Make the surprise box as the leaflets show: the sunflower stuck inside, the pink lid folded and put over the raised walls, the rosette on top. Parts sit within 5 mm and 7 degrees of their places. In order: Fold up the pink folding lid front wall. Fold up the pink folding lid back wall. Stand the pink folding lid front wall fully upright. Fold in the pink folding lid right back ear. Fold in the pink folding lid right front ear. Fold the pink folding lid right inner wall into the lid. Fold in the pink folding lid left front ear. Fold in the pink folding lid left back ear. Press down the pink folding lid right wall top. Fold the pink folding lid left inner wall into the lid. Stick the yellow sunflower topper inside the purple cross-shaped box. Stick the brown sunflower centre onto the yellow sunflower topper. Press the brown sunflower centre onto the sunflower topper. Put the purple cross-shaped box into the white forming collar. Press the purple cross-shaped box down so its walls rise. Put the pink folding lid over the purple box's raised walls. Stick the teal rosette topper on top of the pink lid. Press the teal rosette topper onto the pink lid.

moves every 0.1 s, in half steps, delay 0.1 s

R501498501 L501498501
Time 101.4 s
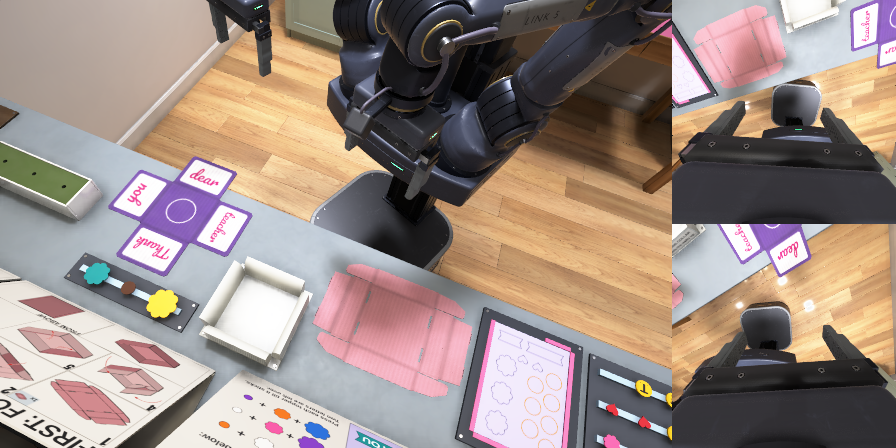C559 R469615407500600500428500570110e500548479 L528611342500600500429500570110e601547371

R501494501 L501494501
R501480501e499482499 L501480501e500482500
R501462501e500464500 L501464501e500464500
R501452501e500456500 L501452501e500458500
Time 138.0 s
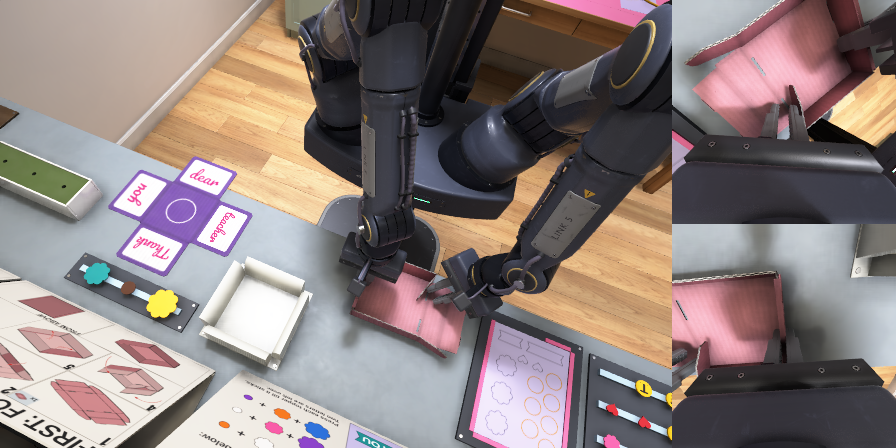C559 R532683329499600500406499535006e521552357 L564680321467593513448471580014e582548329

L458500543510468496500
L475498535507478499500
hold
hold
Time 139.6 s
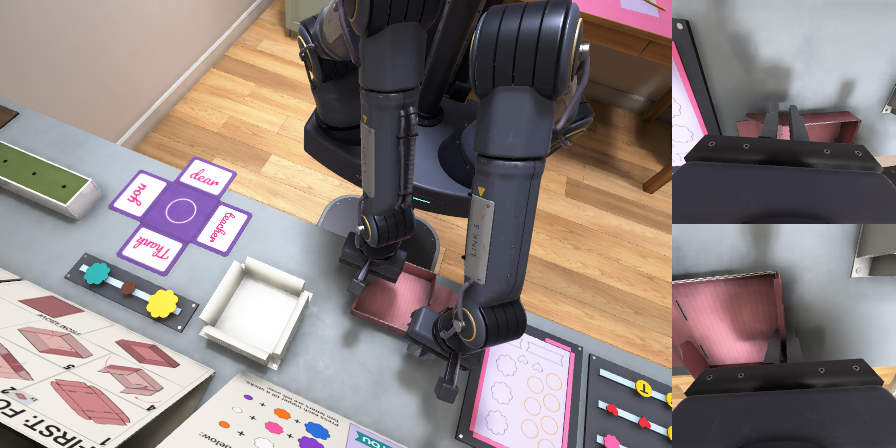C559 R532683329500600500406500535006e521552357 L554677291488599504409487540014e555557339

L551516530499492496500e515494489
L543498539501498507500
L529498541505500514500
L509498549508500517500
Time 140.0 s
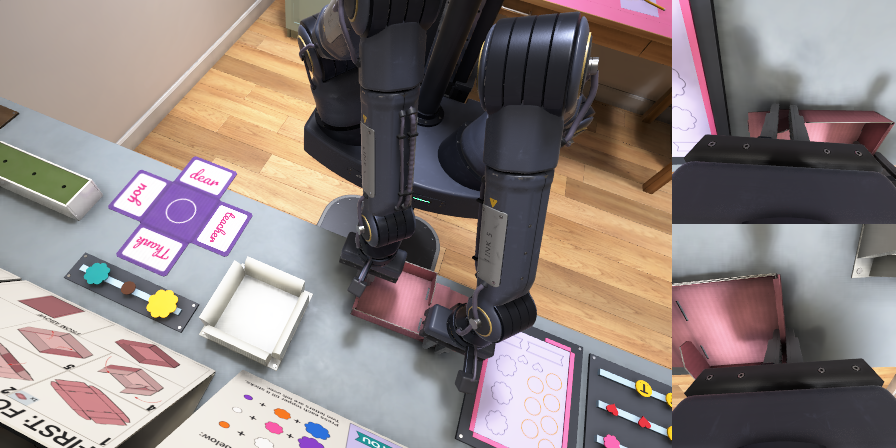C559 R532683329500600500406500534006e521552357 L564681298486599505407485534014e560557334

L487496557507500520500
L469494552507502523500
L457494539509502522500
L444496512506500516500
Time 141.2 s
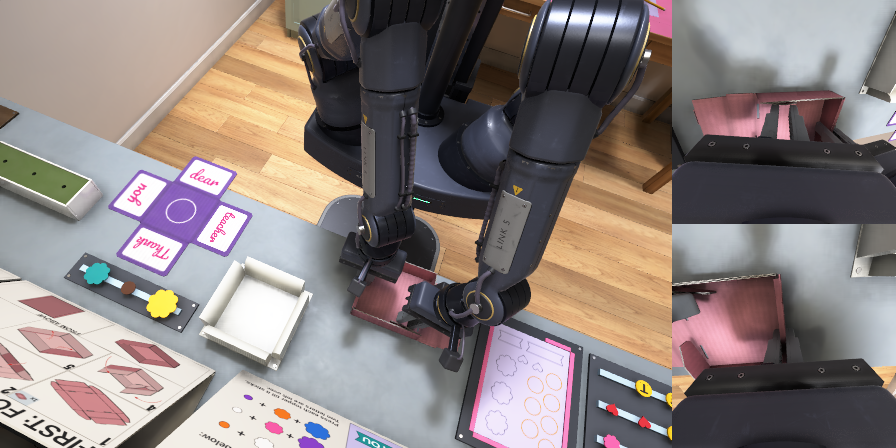C559 R532683329500600500406500535006e521552357 L550673306472595510411470534014e564549340

R481504509 L579486513490500471500
R475504511 L596514514489500470500e489498515
R469504514 L596526514489500470500
R472504514 L596536514489500470500
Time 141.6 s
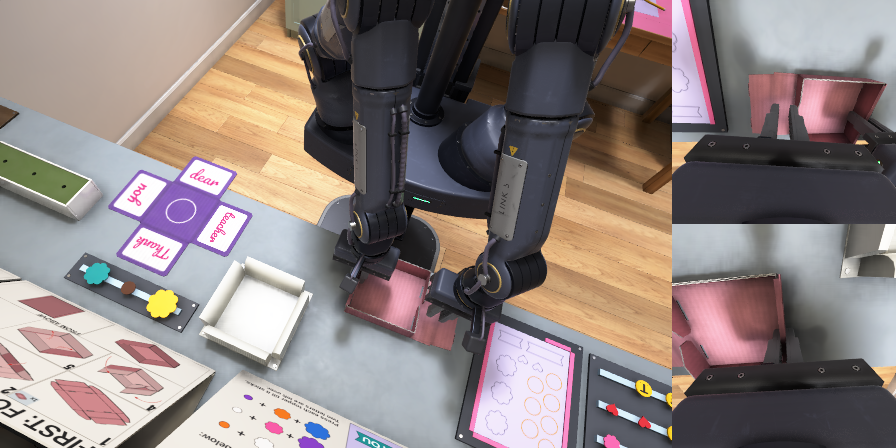C559 R528683330500600500406500535006e518552358 L569674309493600503407493535014e561548345

R477504510 L588540515490500474500
R485504508 L556526509494500484500
L520508504497500494500
hold
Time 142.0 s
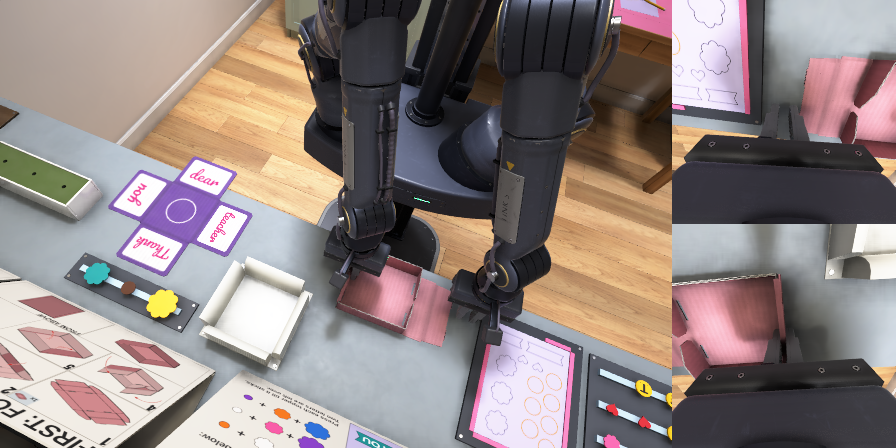C559 R525683332500600500406500535006e516551358 L582680310506600498407506535014e559551342

hold
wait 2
L499500501
hold
L499500501
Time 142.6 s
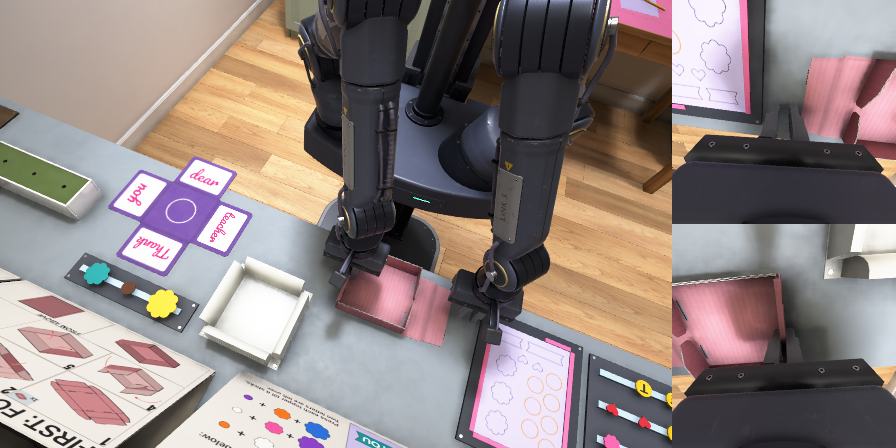C559 R525683332500600500406500535006e516551358 L581680310506600498407506535014e559551342

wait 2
L501510501499500499521
L503520500
L503520500
L499512501
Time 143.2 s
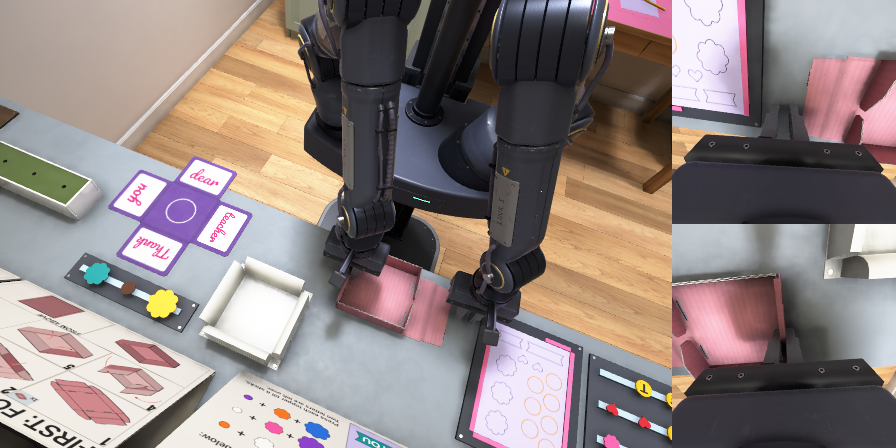C559 R525683332500600500406500535006e516551358 L582683310507600497407507535027e559554339

L499506501
L497502503
L494502505501498501500
L490502507501498504500
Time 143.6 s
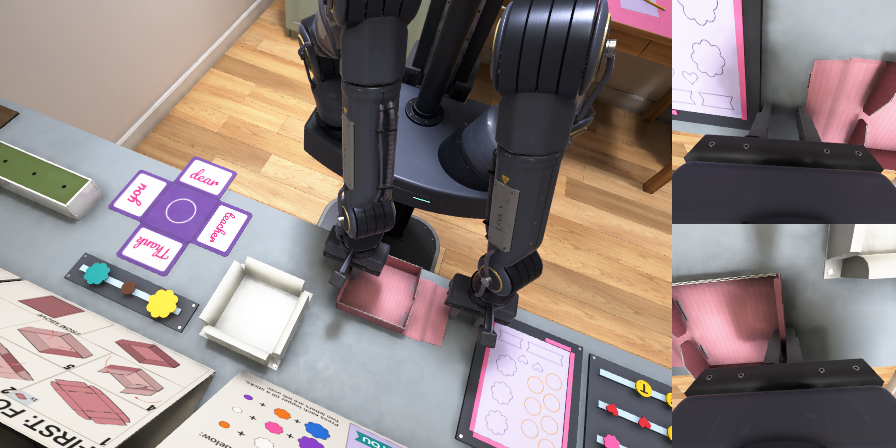C559 R525683332500600500406500535006e516551358 L581684310507600497407507535034e559554338

L491496505502500509500
L491490505504500513500
L491484505507500520500
L488484508511500528500e581478468
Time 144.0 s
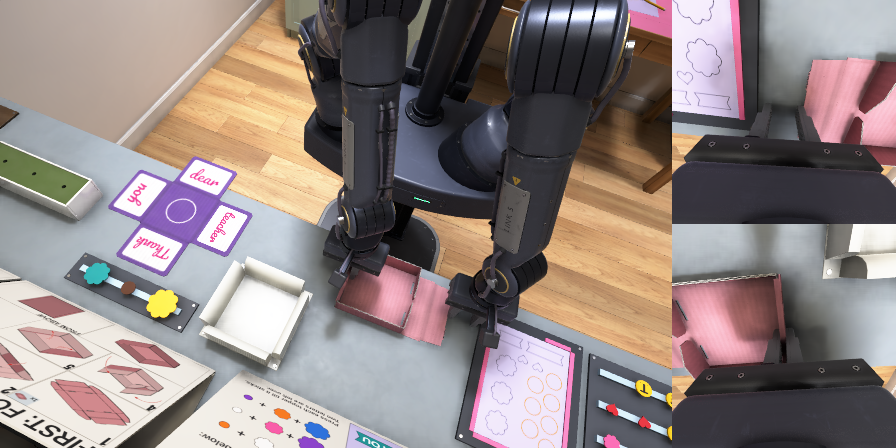C559 R524683332499600500406499535006e516551358 L580683310499600500406500534034e566551335

L485486508512500532500
L481488509514502533500
L475494511510502529500
L471502513506500519500
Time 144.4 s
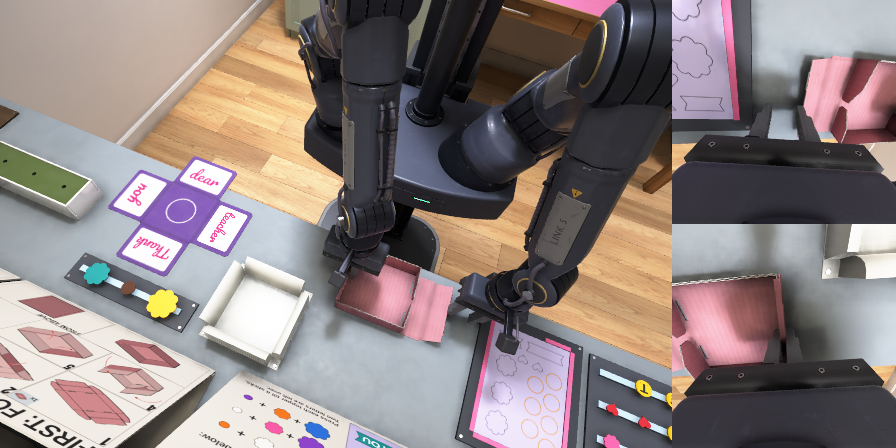C559 R524683332499600501406499535006e516551358 L578680311478597509409476534034e582549328

L464508516
L468508512500500500500
L477498510504500510500
L481488509509500525500
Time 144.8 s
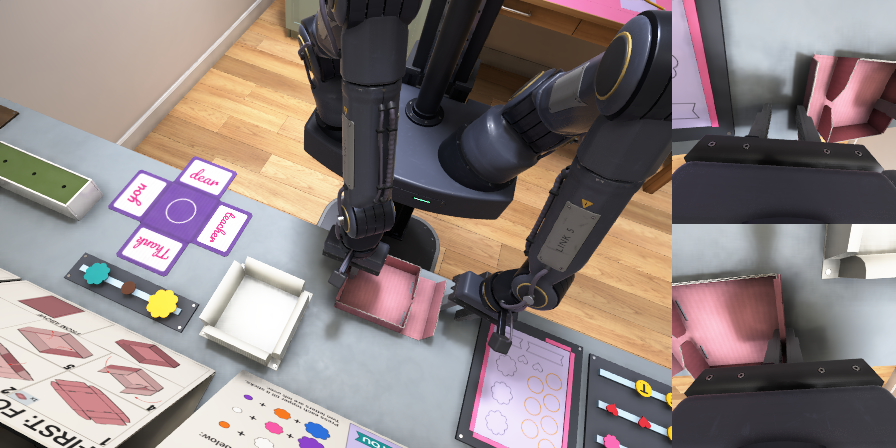C559 R524683332499600500406499535006e516551358 L572681313472596510411470534034e583550327

L480484510511500530500
L475482511511500533500
L468486515511500533500
L464492516511500530500
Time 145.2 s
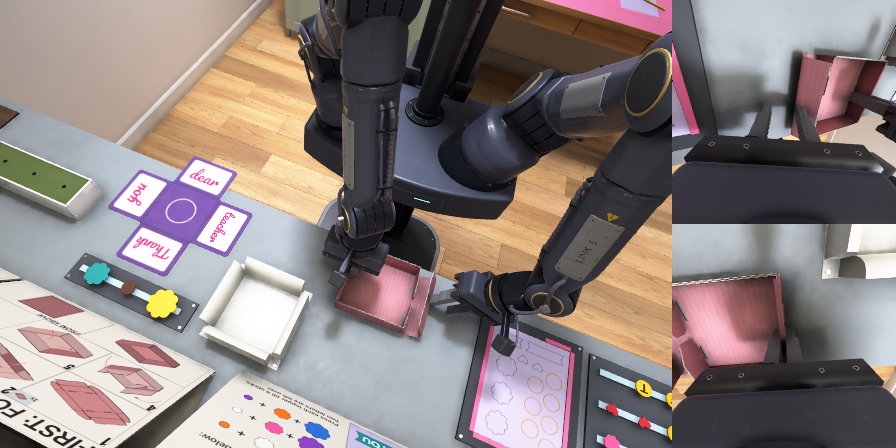C559 R524683332499600500406499535006e516551358 L567678315451585518420448530035e593552321

L461494516510500523500
L461494516508500517500
L457496517
L461498516500500500500
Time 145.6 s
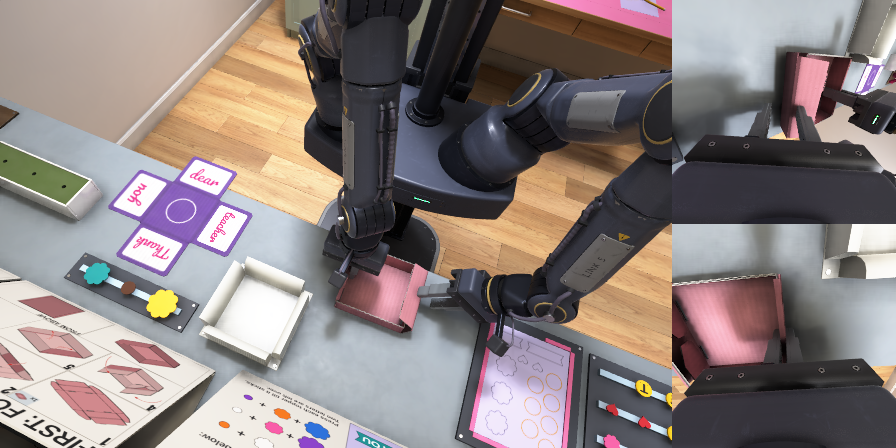C559 R524683332499600500406499535006e516551358 L559676318437574523430433526035e594555318

L475500511499500496500
hold
hold
hold
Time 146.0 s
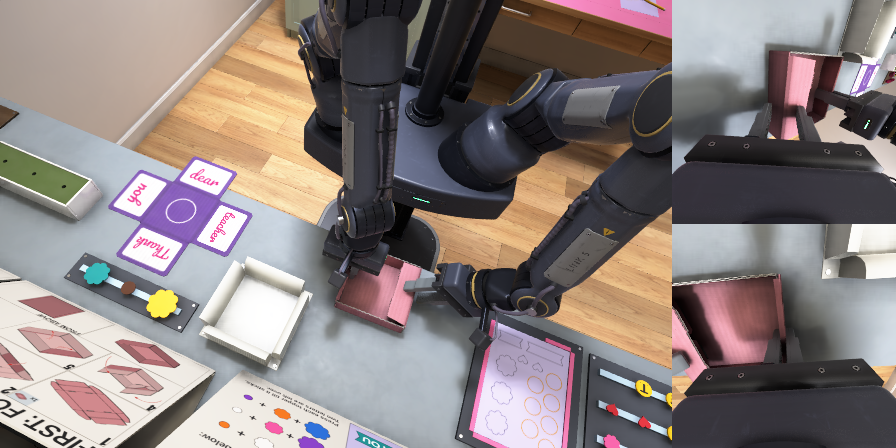C559 R524683332499600501406499535006e516551358 L555676320439575523429434526035e592555319

L500500503500500500487
hold
hold
L501502501
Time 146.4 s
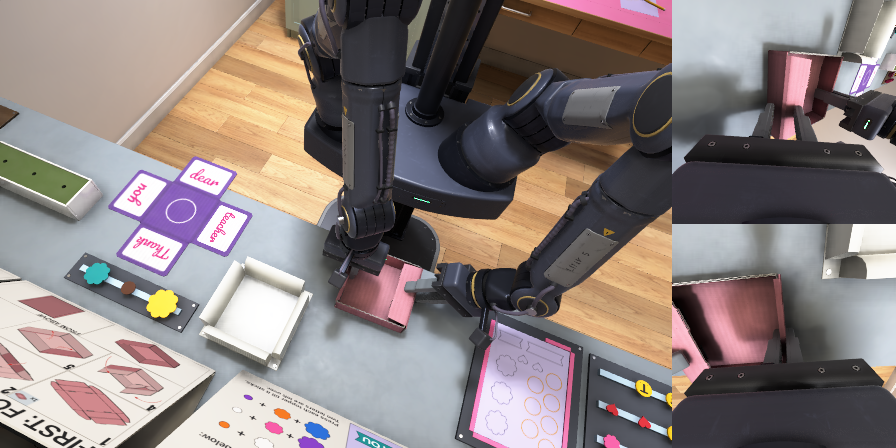C559 R524683332499600501406499535006e516551358 L554676320438575523429434526023e593555319

hold
hold
L500502500496500490500
L499502501490500477500
L497506503486500467500
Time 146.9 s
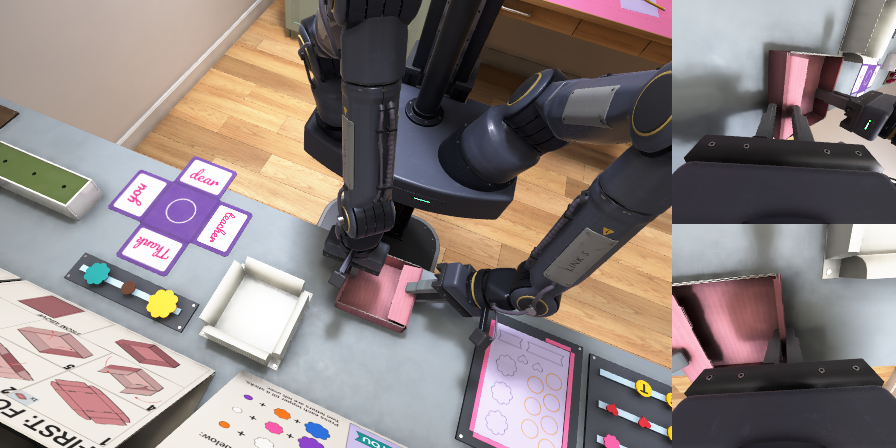C559 R524683332499600501406499535006e516551358 L555676320440577523428436527022e592554320

L499512501485500462500
L499518501485500462500
L500520503488500463500
L501520501488500463500
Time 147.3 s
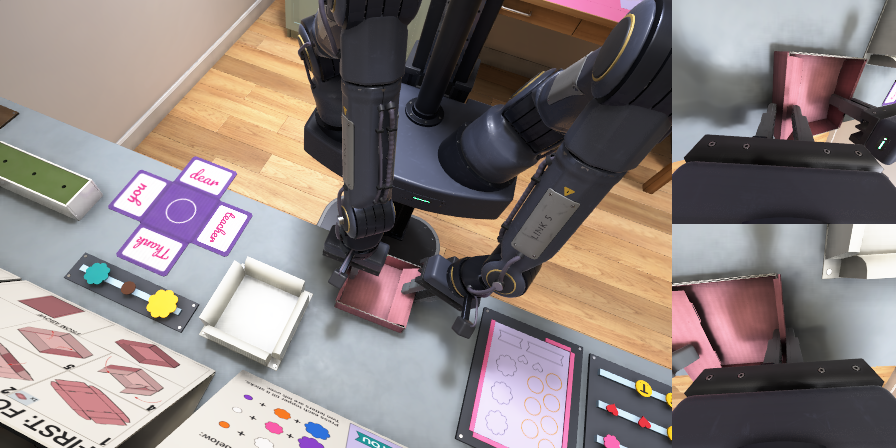C559 R524683332499600501406499535006e516551358 L554679320465593513413463533022e574549333

L501518501485500462500
L500512500487500471500
L500504500494500487500
hold
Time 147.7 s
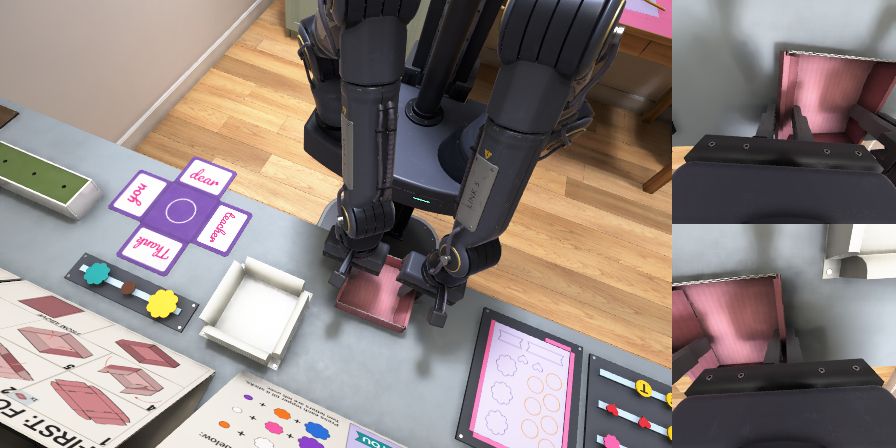C559 R524683332500600500406499535006e516551358 L554682320488599505407487535022e558551345

hold
hold
L504500502495500486485
L507500499491500475500
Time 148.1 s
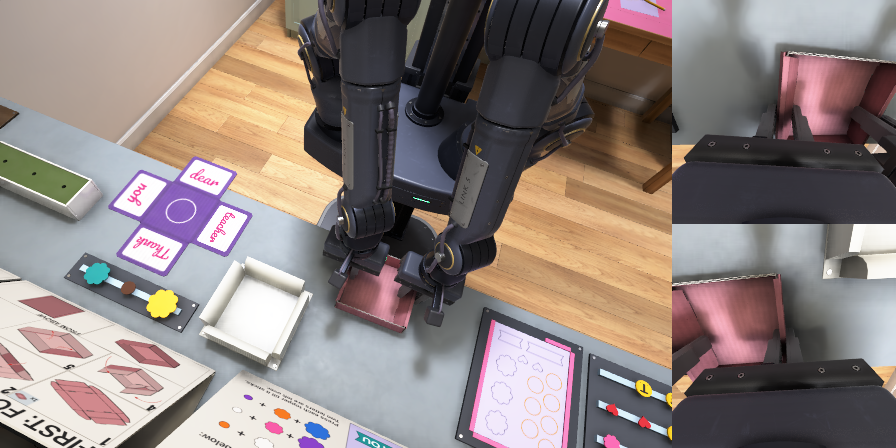C559 R525683332499600501406499535006e516551358 L554682320489599504407489535022e554551348

L506500500492500483500
L507500499
hold
hold
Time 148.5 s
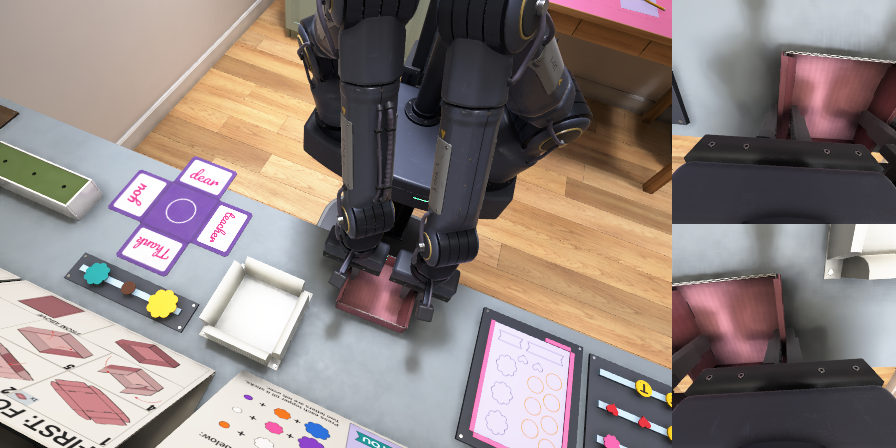C559 R525683332500600500406500535006e516551358 L556682320500600500406500535007e549553354

L499504501499500499497
L499508501
L499510501
L499512501500500500507
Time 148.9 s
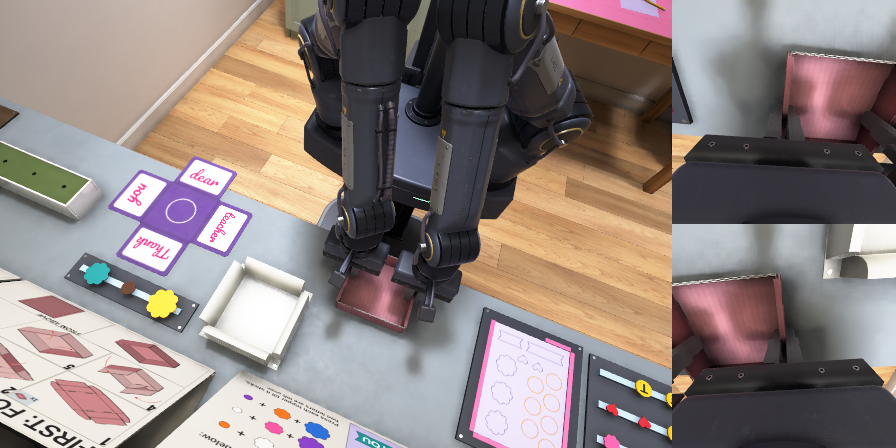C559 R525683332500600500406499535006e516551358 L556682320501600500406501535006e548554355

L499514501
hold
hold
hold
